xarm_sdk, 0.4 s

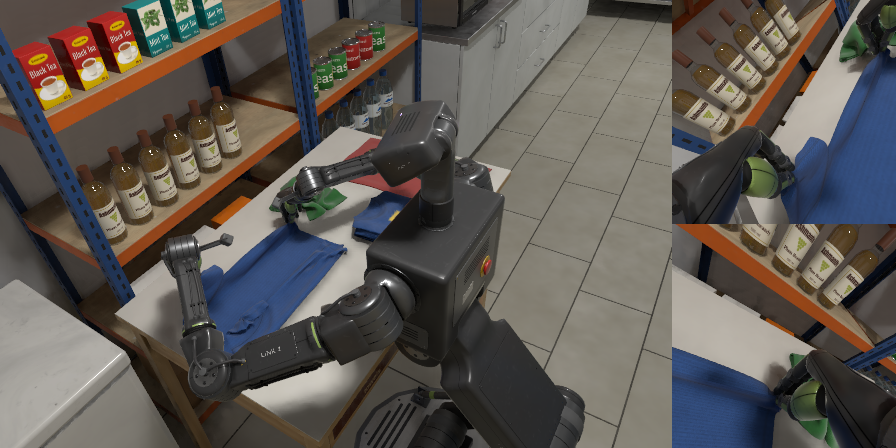R 577 -151 878, 8 0 -100, 96 -26 7, 0, tips 13 43 124, 22 52 126, 4 51 125, -13 47 122, -28 49 109. L 601 195 938, 9 0 -100, -86 51 -8, 0, tips 15 -39 125, 22 -51 126, 6 -49 126, -13 -47 121, -27 -49 109. Base. Camera -316 721 1872, 49 -59 -64, -82 -57 -10
right.set_servo_cartesian([576.6, -151.1, 878.2, 175.7, -0.9, 74.8])
right.set_gripper_position(0)
right.move_thumb(13.2, 43.0, 123.9)
right.move_index(21.5, 52.2, 126.2)
right.move_middle(4.4, 50.8, 125.1)
right.move_ring(-12.8, 47.5, 122.0)
right.move_little(-27.9, 49.0, 109.0)
left.set_servo_cartesian([600.7, 195.3, 937.8, -175.3, 2.6, -120.5])
left.set_gripper_position(0)
left.move_thumb(15.2, -39.2, 124.9)
left.move_index(21.5, -51.5, 126.0)
left.move_middle(5.8, -49.2, 125.8)
left.move_ring(-12.6, -46.8, 121.5)
left.move_little(-27.2, -49.3, 109.2)
base.move(0.0, 0.0, 0.0)

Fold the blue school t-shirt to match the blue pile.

right.set_servo_cartesian([574.5, -150.9, 880.0, 175.3, -1.0, 75.1])
right.move_thumb(19.7, 77.0, 105.2)
right.move_index(19.1, 29.4, 115.0)
right.move_middle(4.9, 41.7, 119.9)
right.move_ring(-12.8, 47.4, 122.0)
right.move_little(-27.9, 48.9, 109.0)
left.set_servo_cartesian([596.7, 195.4, 941.2, -175.0, 2.8, -120.5])
left.move_thumb(20.0, -75.9, 105.5)
left.move_index(18.6, -28.6, 115.0)
left.move_middle(5.0, -38.8, 120.1)
left.move_ring(-12.6, -47.6, 121.4)
left.move_little(-27.1, -49.5, 109.2)
base.move(-0.1, 0.0, 0.0)
